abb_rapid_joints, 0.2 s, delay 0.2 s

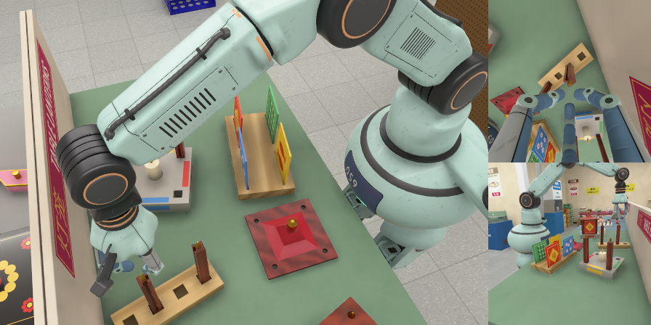R joints -10 40 71 -1 63 67, 599 101 1014, 0 0 -100, 55 -84 0, 17, tips 0 -17 146, 14 8 146, -15 8 147. Torso joints 308. Base. Camera 540 428 1630, -22 -58 -78, -94 35 1
MoveAbsJ [-9.6,40.5,71.4,-1.3,62.8,67.1], vmax, fine, tool0;
g_MoveTo 17.3;
Set_thumb [0.0,-16.7,146.4];
Set_index [14.4,8.0,146.3];
Set_middle [-14.5,8.4,146.8];
Set_torso [307.7];
Set_base [0.0,0.0,0.0];

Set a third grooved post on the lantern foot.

MoveAbsJ [-10.3,41.5,71.5,-1.1,60.9,69.8], vmax, fine, tool0;
g_MoveTo 17.6;
Set_index [14.7,8.1,146.3];
Set_middle [-14.4,8.3,146.7];
Set_base [-0.2,0.1,0.0];
